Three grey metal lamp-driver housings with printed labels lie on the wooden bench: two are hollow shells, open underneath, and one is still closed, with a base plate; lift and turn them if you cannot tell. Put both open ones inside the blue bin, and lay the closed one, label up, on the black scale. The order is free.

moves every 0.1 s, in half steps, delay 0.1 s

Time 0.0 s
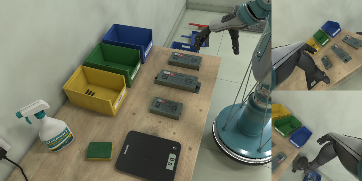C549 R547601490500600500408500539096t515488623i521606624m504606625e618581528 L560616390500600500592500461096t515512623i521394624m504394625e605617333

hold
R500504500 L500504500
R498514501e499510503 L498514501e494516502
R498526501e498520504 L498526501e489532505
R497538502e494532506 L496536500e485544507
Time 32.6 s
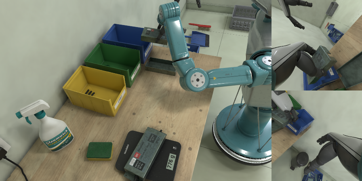C549 R557642513500600500408500539096t515488623i521606624m504606625e622618559 L513656476461592510475500403068t515494625i520408628m504413625e545657401

L407502554
L407504545
L424506529
L446504520
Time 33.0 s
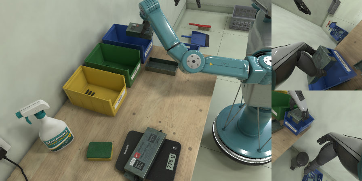C549 R557642513500600500408500539096t515488623i521606624m504606625e622618559 L496656486462592510474500403068t515494625i520408628m504413625e546650418

L469502508
L488502500
hold
hold
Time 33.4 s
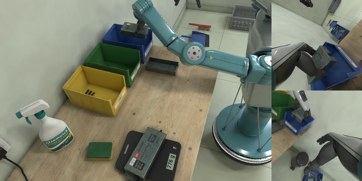C549 R557642513500600500408500539096t515488623i521606624m504606625e622619559 L492656488461591511475500403068t515494625i520408628m504413625e547648421

hold
L492518503
L484538505
L478558507
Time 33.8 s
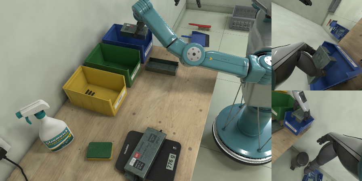C549 R557642513500600500408500539096t515488623i521606624m504606625e622619559 L490660488461591511475500403068t515494625i520408628m504413625e547650422

L478570507
L480574506498500497500
L484574505497500492500
L490570504498500489500
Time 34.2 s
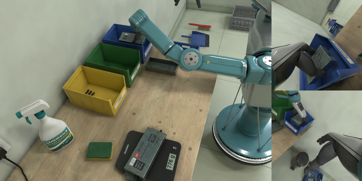C549 R557642513500600500408500539096t515488623i521606624m504606625e622619559 L486676489463593510475500403068t515494625i520408628m504413625e546658423

L494566502497500488500
L497552502497500492500i499516501m501514498
L499538503500500496500
L500528500499500498500e498510494
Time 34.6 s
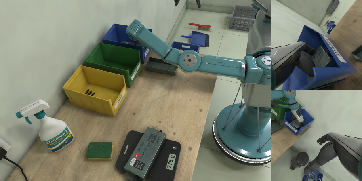C549 R557642513500600500408500539096t515488623i521606624m504606625e622619559 L485688490469595508475500403068t515494625i520408628m504413625e546662425

L499524498
L500514500
hold
hold
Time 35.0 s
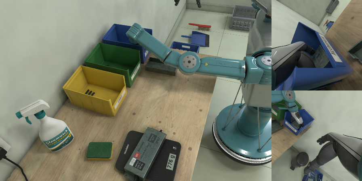C549 R557642513500600500408500539096t515488623i521606624m504606625e622618559 L485691490469595508475500403068t515494625i520408628m504413625e546663424

Lt503466495i500512501m500510499
L499500498t501488500i500504501m500504500
Lt500501500i500499500m500499500
L499498498t500501500i500498500m500499500
Lt500501500m500498500
L500492500t500501500m500498500
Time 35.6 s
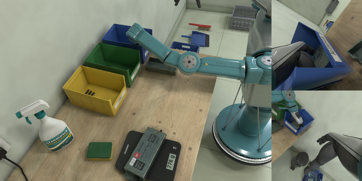C549 R557642513500600500408500539096t515488623i521606624m504606625e622619559 L485690489470595508475500403073t515497624i520407628m504411625e546663424

L504474500501500502500t500505499i500497499m500494500
L511450498502500503500t500508499i500491498
L516424492503500508500t500506500i501489497
L522404491504500510500t501501500i501489497
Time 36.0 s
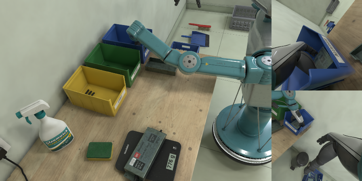C549 R557642513500600500408500539096t515488623i521606624m504606625e622618559 L487683489468594509475500403083t515503624i520404627m504406625e546660422

L529396489504500510500
L536400486503500508500
L542420480500500504500t500499500e501470468
L542444480i501500500
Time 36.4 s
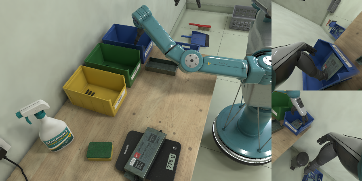C549 R557642513500600500408500539096t515488623i521606624m504606625e622619559 L493661486461592511475501403087t515502624i521396625m504405625e546653416

L527472487i500501501
Li500503501
L503500501i500503500
Li500504500
